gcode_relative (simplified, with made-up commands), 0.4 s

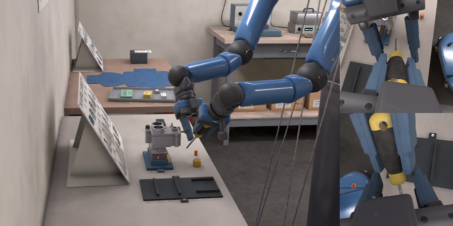R 559 63 153, 0 66 -75, 100 0 0, 50. L 561 87 177, 0 -70 -71, -93 26 -26, 31. Base. Camera 1401 1511 746, -43 -85 -30, -89 45 2

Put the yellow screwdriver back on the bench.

T1 G91 G1 X0.0 Y0.9 Z0.1 A0.0 B0.0 C0.0 S10.3
T2 G91 G1 X0.0 Y0.0 Z0.0 A0.0 B0.0 C0.0 S0.0
